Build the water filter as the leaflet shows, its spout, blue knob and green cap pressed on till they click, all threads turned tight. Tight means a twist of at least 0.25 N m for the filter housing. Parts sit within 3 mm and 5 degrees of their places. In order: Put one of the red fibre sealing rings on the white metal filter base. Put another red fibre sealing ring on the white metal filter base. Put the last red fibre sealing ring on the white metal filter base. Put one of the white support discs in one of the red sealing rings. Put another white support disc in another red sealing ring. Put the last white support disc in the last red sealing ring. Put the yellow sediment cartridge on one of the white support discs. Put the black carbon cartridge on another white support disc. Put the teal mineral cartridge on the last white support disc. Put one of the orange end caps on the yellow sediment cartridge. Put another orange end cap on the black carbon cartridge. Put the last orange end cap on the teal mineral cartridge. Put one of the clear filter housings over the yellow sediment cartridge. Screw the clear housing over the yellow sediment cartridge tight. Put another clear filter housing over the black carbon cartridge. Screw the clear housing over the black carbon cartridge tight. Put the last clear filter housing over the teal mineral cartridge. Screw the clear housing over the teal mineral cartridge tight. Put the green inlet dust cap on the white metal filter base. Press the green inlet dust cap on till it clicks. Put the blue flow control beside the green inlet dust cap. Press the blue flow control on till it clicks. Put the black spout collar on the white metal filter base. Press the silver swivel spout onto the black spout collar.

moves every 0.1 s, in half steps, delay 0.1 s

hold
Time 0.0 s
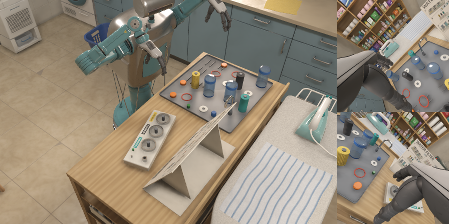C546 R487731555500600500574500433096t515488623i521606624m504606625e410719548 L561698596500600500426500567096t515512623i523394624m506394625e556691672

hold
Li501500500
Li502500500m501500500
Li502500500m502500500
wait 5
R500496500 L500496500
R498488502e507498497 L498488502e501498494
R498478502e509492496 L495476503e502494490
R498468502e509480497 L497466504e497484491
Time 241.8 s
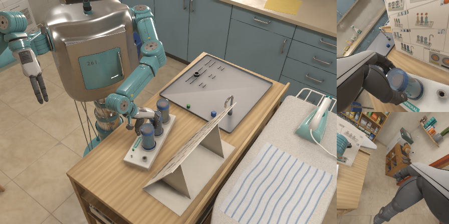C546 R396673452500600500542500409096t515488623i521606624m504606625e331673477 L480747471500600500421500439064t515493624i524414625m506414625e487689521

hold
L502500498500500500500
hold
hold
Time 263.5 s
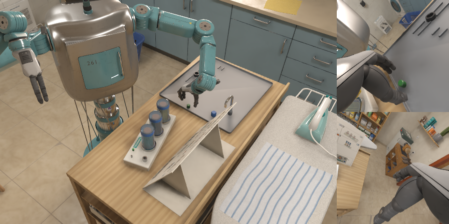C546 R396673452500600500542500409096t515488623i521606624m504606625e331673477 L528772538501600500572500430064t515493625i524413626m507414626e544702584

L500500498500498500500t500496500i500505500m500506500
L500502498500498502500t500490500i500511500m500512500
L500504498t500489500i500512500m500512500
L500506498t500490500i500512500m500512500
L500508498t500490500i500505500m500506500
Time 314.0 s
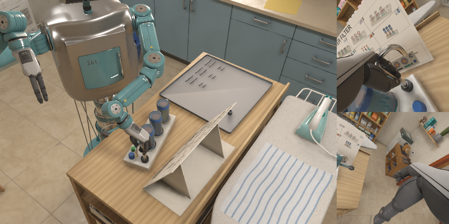C546 R395673453500600500542500409096t515488623i521606624m504606625e331673477 L475759452507600497405508532000t517458623i525444626m506449623e487704523

L502528502
hold
L504526501
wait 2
L502512500502500500500t500496499i499504499m500499501e500496500
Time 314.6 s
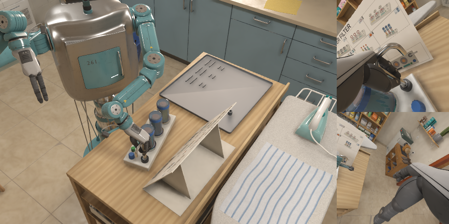C546 R395673453500600500542500409096t515488623i521606624m504606625e331673477 L475760452507600496405508532000t517458623i525444626m506449623e487705523

L500500500t500501500i500501500m500500499
L500498500i500499500m500499500
Lt500502500i499498500m500498500
Lt500502500i499497500m500497501
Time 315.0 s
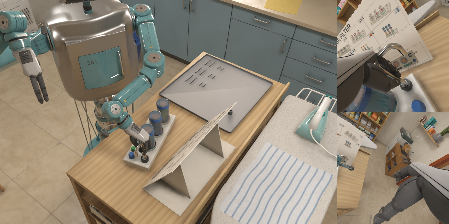C546 R396673452500600500542500409096t515488623i521606624m504606625e331673477 L475760452507600497405508532000t517459623i526443627m506449623e487704523

Lt500503500i499497499m500496500
Lt499509500i499491498m501488501
Lt499513501i499488498m501481502
Li498489499m501480502
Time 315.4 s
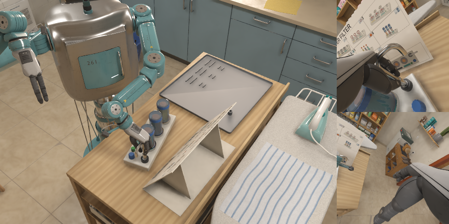C546 R396673452500600500542500409096t515488623i521606624m504606625e331673477 L475760453507600497405508532006t516463623i525438626m506445623e487704523

Li499497500m500490501
Lm500500501
L500494500t500502500i500503500
L500478500m500504500
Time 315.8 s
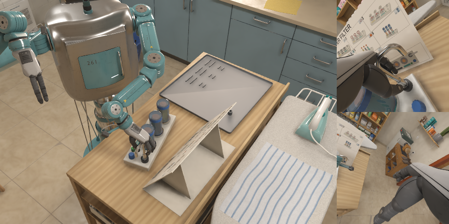C546 R396673452500600500542500409096t515488623i521606624m504606625e331673477 L475760452507600497405508532030t516473624i524430625m507428625e487703523

L500454500i500501501
L500428500
L502408500
L500398500e509434496
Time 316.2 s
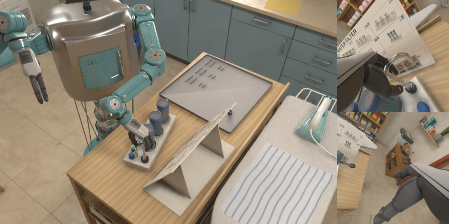C546 R396673452500600500542500409096t515488623i521606624m504606625e331673477 L475750452507600497405508532028t515475624i524431626m507432625e489699523

L504396511502500502500e518422499
L513400527503500507500e535416508
L519420540504498511500e549424521
L521448542504498509500e545442522
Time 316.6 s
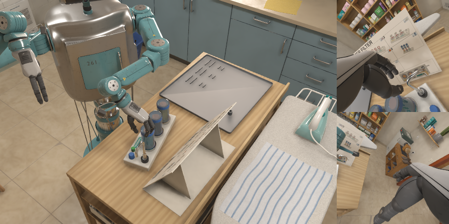C546 R395673452500600500542500409096t515488623i521606624m504606625e331673477 L476729455505600497405506532028t515475624i524432626m507432625e493684523

L516474533505500507500e535466519
L507490516
hold
hold
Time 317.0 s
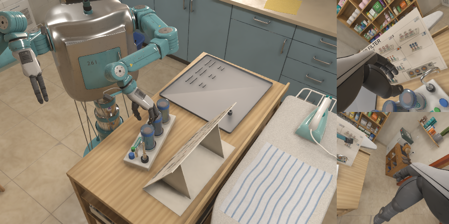C546 R396673452500600500542500409096t515488623i521606624m504606625e331673477 L479722462500600500405500531028t515475624i524432626m507432625e501676527

hold
hold
hold
hold
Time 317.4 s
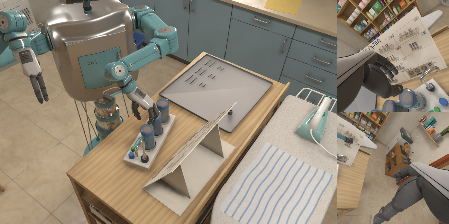C546 R395673452500600500542500409096t515488623i521606624m504606625e331673477 L479722462500600500405500531028t515475624i524432626m507432625e501676527

hold
hold
hold
hold
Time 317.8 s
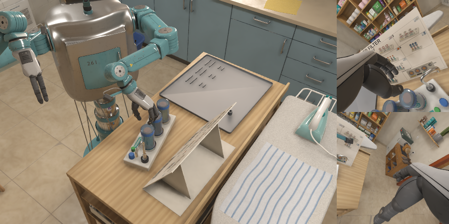C546 R396673452500600500542500409096t515488623i521606624m504606625e331673477 L479722462500600500405500531028t515475624i524432626m507432625e501676527

done
